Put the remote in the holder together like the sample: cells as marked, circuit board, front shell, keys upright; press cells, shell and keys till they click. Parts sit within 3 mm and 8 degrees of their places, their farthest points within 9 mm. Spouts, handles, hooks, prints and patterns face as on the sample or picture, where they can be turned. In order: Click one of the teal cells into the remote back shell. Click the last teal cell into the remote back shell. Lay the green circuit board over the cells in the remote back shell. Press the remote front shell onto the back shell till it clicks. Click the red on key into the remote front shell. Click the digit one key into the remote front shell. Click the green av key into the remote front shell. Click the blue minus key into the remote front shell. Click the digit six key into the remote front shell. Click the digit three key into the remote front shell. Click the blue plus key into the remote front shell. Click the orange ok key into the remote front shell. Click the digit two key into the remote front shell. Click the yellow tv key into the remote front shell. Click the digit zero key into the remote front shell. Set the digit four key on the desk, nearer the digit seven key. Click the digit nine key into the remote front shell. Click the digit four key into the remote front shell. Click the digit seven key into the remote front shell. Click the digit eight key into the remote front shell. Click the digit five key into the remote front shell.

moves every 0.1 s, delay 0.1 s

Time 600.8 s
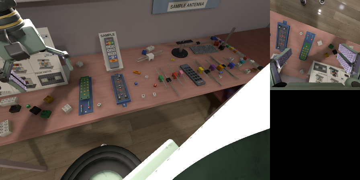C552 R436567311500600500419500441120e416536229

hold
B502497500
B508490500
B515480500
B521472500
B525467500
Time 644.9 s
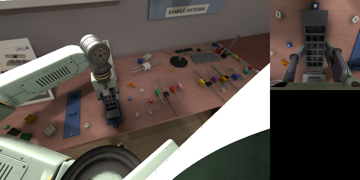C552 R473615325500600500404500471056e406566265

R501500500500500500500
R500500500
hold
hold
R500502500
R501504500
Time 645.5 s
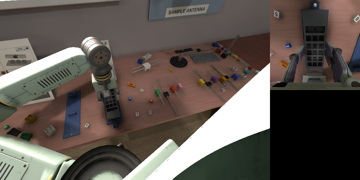C552 R473616325500600500404500471056e406566266

R501505500
R500505500
R500504500
R500504500
R500504500
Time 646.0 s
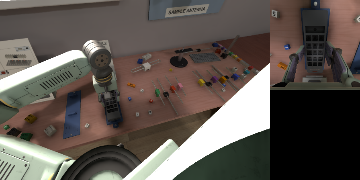C552 R473618325500600500404500471056e406567266

R500505500
R500507500
R500508500
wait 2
R500503500
R500500500500501500510
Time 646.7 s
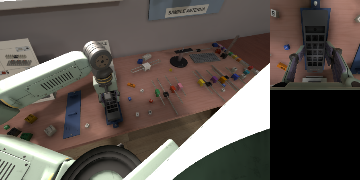C552 R473618326500600500404500471056e405567266

hold
hold
R500499500
hold
hold
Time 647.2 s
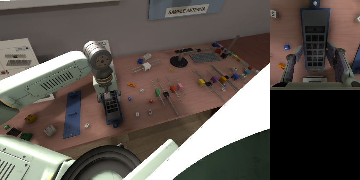C552 R473618325500600501404500472067e406567266

R499499500
R499495500
R501490500500499500500
R510485501499495500500
R521483502499491500460
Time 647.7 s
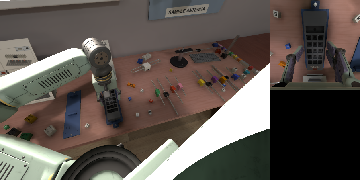C552 R476613326500600500405500468066e406565267

R537488504500484500460
R550497505500479500460
R558500505500475500462
R560500505500474499500
R558500505500475499500e534490548
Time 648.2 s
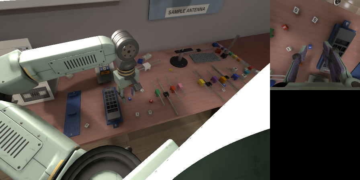C552 R500611328499600500423499436037e419551288

R555501505500476499500e536498547
R547502504501479499500e533508542
R537504503501484499500e525508531
R522508502500490499500e516505518
R510510501e507504508
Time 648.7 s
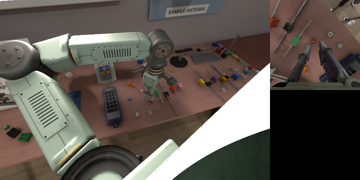C552 R522613330500600500448499414024e435552308

R502507500
R500503500
hold
hold
R500504500
R500510500
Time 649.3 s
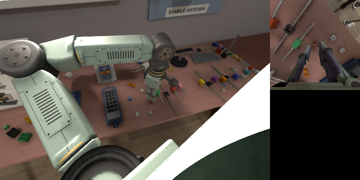C552 R523616330500600500449500414024e435553308

R500515500
R499517500
R500514500
R500509500
R500504500
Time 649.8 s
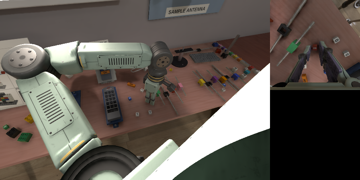C552 R523622330500600500449500414024e435556310

hold
hold
R500500500500500500484
hold
hold
hold
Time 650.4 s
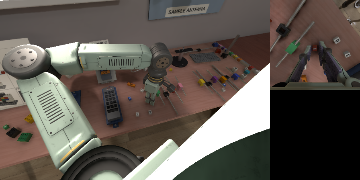C552 R522623330500600500449500414014e434557310

hold
hold
hold
hold
R500493500
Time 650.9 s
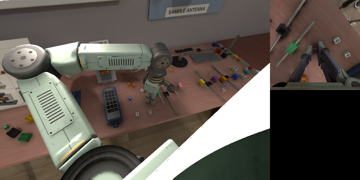C552 R522623330500600500449500414013e434557310

R500485500
R498473501500497500500
R493465501500492500500
R481473502500477500500
R468489504500463500500e478502478
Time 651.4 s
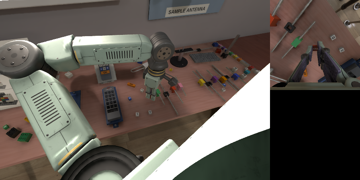C552 R520610330500600500457500410013e432550304

R462497506500456500500e474508476
R462500505499454500500
R462500504499454501500
R461500505500454501500e480499469
R462500505500454500500e481507473
